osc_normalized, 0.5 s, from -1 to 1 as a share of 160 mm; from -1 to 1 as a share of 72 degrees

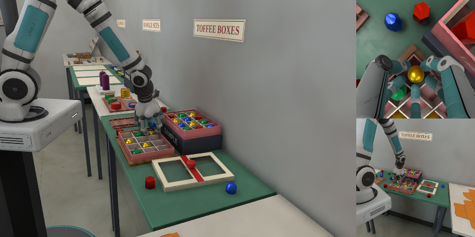R 447 238 46, 9 29 -95, 34 -91 -25, 37, tips 0 -27 146, 25 -8 146, 15 21 147, -16 22 146, -26 -9 146. Base. Camera 631 -783 473, -6 94 -34, 100 8 3

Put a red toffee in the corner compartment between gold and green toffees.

[0.007, -0.057, 0.069, -0.001, 0.001, -0.007, 0.48, 0.000, -0.006, 0.006, 0.000, 0.000, 0.000, 0.009, 0.011, 0.001, -0.007, 0.007, 0.000, 0.000, 0.000, 0.000, 0.000, 0.000, 0.000]
